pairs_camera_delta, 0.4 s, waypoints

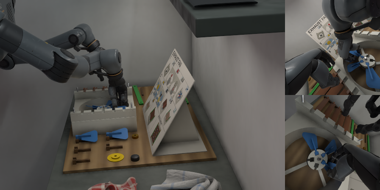R -105 56 1756, 7 100 -5, 19 3 98, 23, tips 17 27 123, 25 66 124, 6 66 125, -13 40 67. L -145 -73 1834, 6 93 36, -98 -2 20, 43, tips 17 -17 124, 26 -77 125, 6 -77 124, -13 -40 67. Base. Camera 741, -5 -93 -36

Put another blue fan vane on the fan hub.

R: position x=-2 y=-29 z=-4 rotation rx=+0.6 ry=-0.2 rz=-0.3 grip=+1 thumb thumb_x=+0 thumb_y=-1 thumb_z=+0 index index_x=+0 index_y=+0 index_z=+0 middle middle_x=+0 middle_y=+0 middle_z=+0 ring ring_x=+0 ring_y=+0 ring_z=+0 | L: position x=+0 y=+0 z=+0 grip=+1 thumb thumb_x=-1 thumb_y=+0 thumb_z=+0 index index_x=+0 index_y=+0 index_z=+0 middle middle_x=+0 middle_y=+0 middle_z=+0 ring ring_x=+0 ring_y=+0 ring_z=+0 | base forward=+0 left=+0 turn_left=+0.0
